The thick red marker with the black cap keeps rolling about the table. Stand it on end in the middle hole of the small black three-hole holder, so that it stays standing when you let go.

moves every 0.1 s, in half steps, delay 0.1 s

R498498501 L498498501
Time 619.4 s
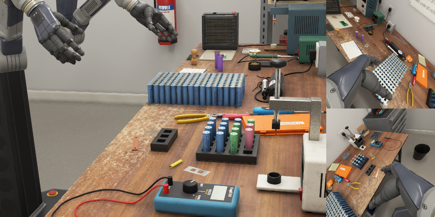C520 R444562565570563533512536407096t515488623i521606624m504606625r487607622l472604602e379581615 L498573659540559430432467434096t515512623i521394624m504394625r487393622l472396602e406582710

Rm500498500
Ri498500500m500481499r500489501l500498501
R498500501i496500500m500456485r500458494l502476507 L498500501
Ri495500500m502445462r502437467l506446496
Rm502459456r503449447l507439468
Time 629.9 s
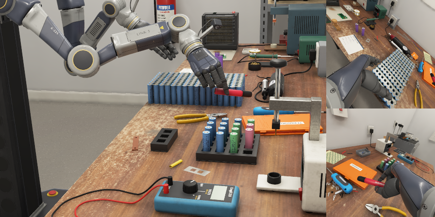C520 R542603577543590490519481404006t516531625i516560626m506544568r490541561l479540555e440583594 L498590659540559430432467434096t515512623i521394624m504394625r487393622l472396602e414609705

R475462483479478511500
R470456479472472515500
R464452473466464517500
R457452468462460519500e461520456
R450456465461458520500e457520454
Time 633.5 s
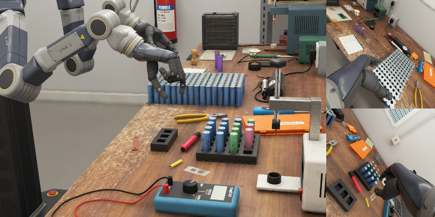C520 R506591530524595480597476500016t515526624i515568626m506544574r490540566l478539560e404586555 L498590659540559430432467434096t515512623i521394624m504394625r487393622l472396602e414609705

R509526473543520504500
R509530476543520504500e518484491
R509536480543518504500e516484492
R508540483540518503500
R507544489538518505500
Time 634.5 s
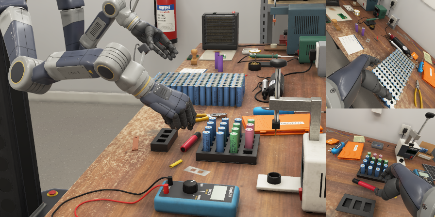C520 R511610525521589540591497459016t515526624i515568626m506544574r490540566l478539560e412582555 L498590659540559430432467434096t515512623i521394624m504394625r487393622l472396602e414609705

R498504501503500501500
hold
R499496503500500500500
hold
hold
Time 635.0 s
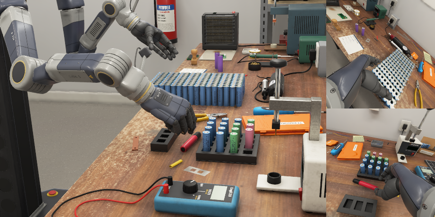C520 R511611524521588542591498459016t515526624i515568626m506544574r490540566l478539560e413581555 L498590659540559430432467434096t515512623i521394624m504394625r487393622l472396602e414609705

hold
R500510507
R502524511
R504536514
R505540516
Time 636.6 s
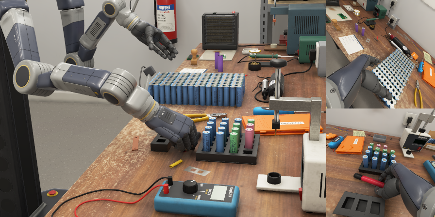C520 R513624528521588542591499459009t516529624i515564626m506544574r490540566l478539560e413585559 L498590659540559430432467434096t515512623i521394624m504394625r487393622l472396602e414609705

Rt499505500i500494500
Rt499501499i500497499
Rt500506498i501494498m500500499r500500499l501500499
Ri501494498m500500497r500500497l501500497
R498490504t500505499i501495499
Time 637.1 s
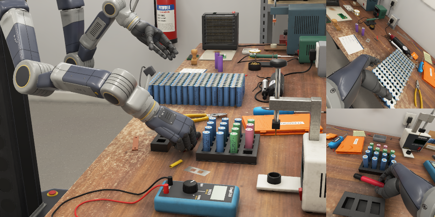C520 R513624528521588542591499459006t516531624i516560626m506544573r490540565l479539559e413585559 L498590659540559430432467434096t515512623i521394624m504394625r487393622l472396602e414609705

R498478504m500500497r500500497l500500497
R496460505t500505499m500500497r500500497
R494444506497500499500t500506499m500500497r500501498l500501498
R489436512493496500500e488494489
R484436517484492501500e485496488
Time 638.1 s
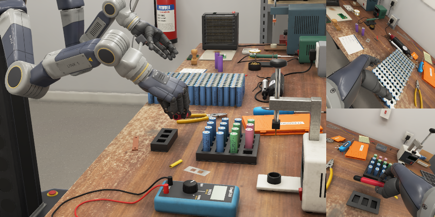C520 R508604533518595526594491467006t515531625i516560626m507544568r490541561l479540555e408586557 L498590659540559430432467434096t515512623i521394624m504394625r487393622l472396602e414609705

hold
hold
hold
R498490504493496500500
R495484508484492501500t501505498
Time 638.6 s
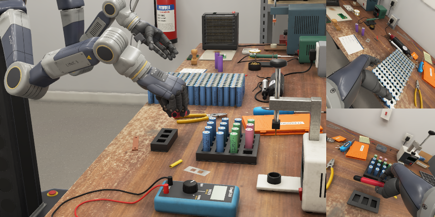C520 R508603533518595524594490468006t515531625i516560626m507544568r490541561l479540555e408586557 L498590659540559430432467434096t515512623i521394624m504394625r487393622l472396602e414609705

R493478511477490500500
R492474514471488499500
R491472515464484499500
R487472517458482500500
R487474520457482499500
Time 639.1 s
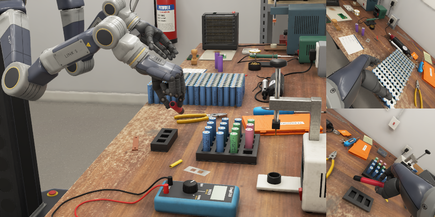C520 R506597535517599496597483485006t516531624i516560626m507544568r490541561l479540555e406587557 L498590659540559430432467434096t515512623i521394624m504394625r487393622l472396602e414609705

R487478520457482499500e482504497
R487482517458482500500
R487484517458482500500
R487488520458480500500
R486492518458480500500
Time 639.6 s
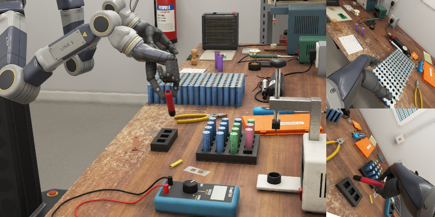C520 R503592538521590461598482510006t516531624i516560626m507544568r490541561l479540555e400589558 L498590659540559430432467434096t515512623i521394624m504394625r487393622l472396602e414609705

R487496517457482499500
R486500516458482498500
R486506516460482499500
R487510513458482500500
R490512511460482499500
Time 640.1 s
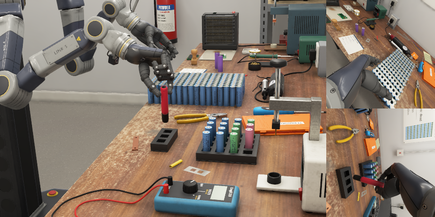C520 R500592541531567433594490533006t516531624i516560626m507544568r490541561l479540555e392595563 L498590659540559430432467434096t515512623i521394624m504394625r487393622l472396602e414609705

R492514510464484499500e467516518
R494514509471488499500e472512515
R494512506477490500500
R495510503486494500500
R497508502493498500500
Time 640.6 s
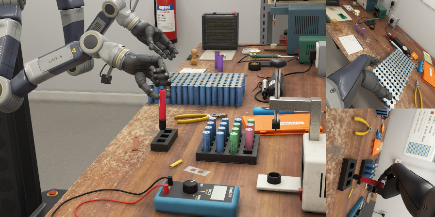C520 R499595542539549422590500545006t516531624i516560626m507544568r490541561l479540555e385598567 L498590659540559430432467434096t515512623i521394624m504394625r487393622l472396602e414609705

hold
hold
hold
R499504503501500497500
R501510502501500494500
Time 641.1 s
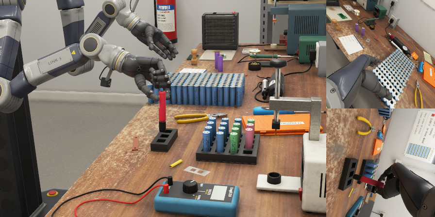C520 R499596542539548421589500545006t516531624i516560626m507544568r490541561l479540555e385599569 L498590659540559430432467434096t515512623i521394624m504394625r487393622l472396602e414609705

R498512501501500494500
R497510499502500496500
R497508499
R498510501
R498512501
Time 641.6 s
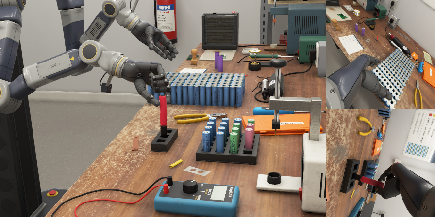C520 R499599542541548422589497545006t516531624i516560626m507544568r490541561l479540555e383600572 L498590659540559430432467434096t515512623i521394624m504394625r487393622l472396602e414609705

R498512501499500498500
R498514501
R498516504
R499514503
R498510501
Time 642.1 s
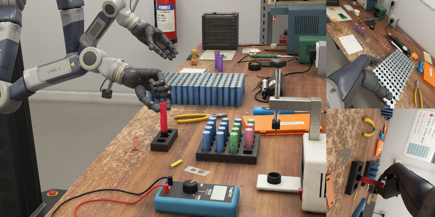C520 R499604542541547422589496545006t516531624i516560626m507544568r490541561l479540555e382602575 L498590659540559430432467434096t515512623i521394624m504394625r487393622l472396602e414609705

hold
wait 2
Rt501502500i500497499
Rt501500500i500499500
Rt500498500i500502500
Rt500497500i500503500
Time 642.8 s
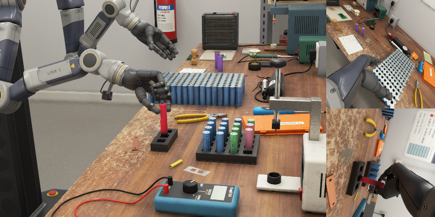C520 R499604542541547422589496545008t515530624i515561626m507544568r490541561l479540555e382602575 L498590659540559430432467434096t515512623i521394624m504394625r487393622l472396602e414609705

Rt500496500i500504500
Rt500492500i499510500m500500502r500500501l500500501
R498498501t500492500i499511499m500499503r500500502l500499502
Rt500495500m500499503l500499503
Rm500500502r500500502
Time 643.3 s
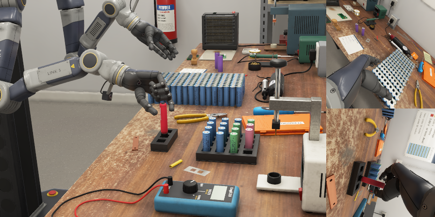C520 R499604542541547422589496545022t515521624i515573625m507543571r490541563l478539557e382602575 L498590659540559430432467434096t515512623i521394624m504394625r487393622l472396602e414609705

Rt500499500i500501500m500500502r500500502
R495496508m500501503r500500502l501500502
R491492515
R485484528r500499501
R478474540r500499501
R472464550
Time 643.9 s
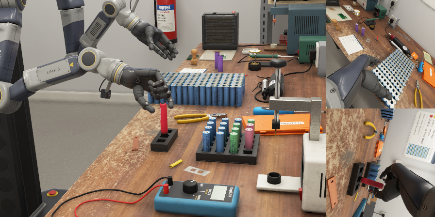C520 R497602547541547422589496545023t515520624i515574625m507544574r490540565l479539560e381604580 L498590659540559430432467434096t515512623i521394624m504394625r487393622l472396602e414609705

R470454554
R471448551
R473444547
R478448540e514496482
R483458529
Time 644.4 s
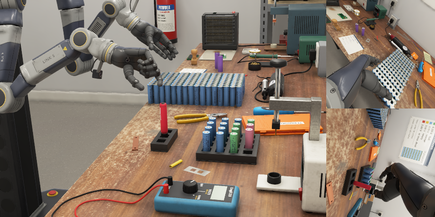C520 R489589560541547422589496545024t515520624i515574625m507544574r490540566l479539560e382605583 L498590659540559430432467434096t515512623i521394624m504394625r487393622l472396602e414609705

R490474518
R495488508
hold
R498498501
hold
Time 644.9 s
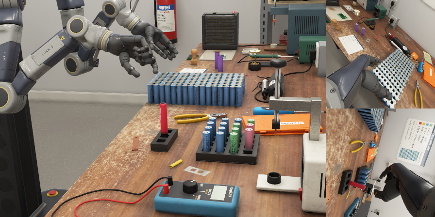C520 R488584563541547422589496545024t515520624i515574625m507544574r490540566l479539560e383604581 L498590659540559430432467434096t515512623i521394624m504394625r487393622l472396602e414609705

hold
hold
hold
hold
hold
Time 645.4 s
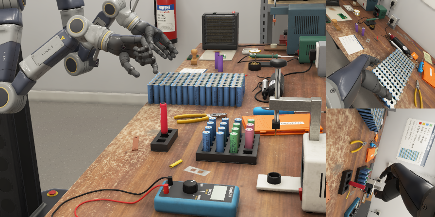C520 R488584563541547422589496545024t515520624i515574625m507544574r490540566l479539560e383604581 L498590659540559430432467434096t515512623i521394624m504394625r487393622l472396602e414609705

hold
hold
hold
hold
hold
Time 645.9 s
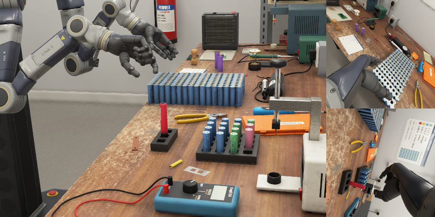C520 R488584563541547422589496545024t515520624i515574625m507544574r490540566l479539560e383604581 L498590659540559430432467434096t515512623i521394624m504394625r487393622l472396602e414609705

done
